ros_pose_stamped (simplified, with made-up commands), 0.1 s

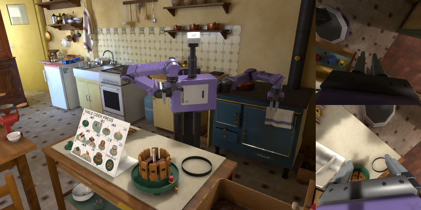R 378 -200 329, 0 0 -100, -7 100 0, 94. L 279 520 181, 0 0 -100, 51 86 0, 22. Base. Camera 1656 -404 794, -93 8 -35, 10 99 -4
right_pose: {position: {x: 0.3776, y: -0.2004, z: 0.3295}, orientation: {x: -0.033, y: 0.999, z: 0.000, w: 0.001}}
right_gripper: {position: 0.0940}
left_pose: {position: {x: 0.2791, y: 0.5205, z: 0.1809}, orientation: {x: -0.266, y: -0.964, z: 0.002, w: 0.001}}
left_gripper: {position: 0.0217}
base: {forward: 0.0000, left: 0.0000, turn_left: 0.000}

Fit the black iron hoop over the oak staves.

right_pose: {position: {x: 0.4125, y: -0.1759, z: 0.2734}, orientation: {x: -0.171, y: 0.985, z: 0.000, w: 0.001}}
right_gripper: {position: 0.0540}
left_pose: {position: {x: 0.2800, y: 0.5207, z: 0.1803}, orientation: {x: -0.266, y: -0.964, z: 0.002, w: 0.002}}
